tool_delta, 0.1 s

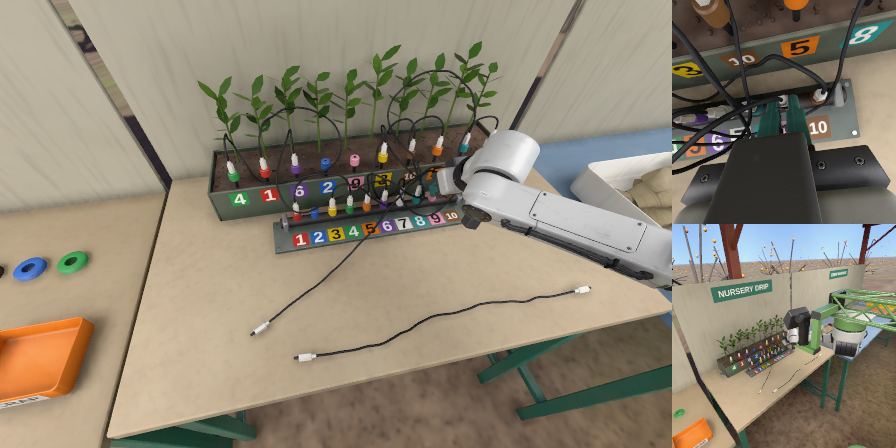R 241 460 492, -11 81 57, 98 0 20, 11. Base. Head -12 50. Camera 537, 0 77 64, 100 0 0

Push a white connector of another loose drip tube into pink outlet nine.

R486500518500496500489 B500500500
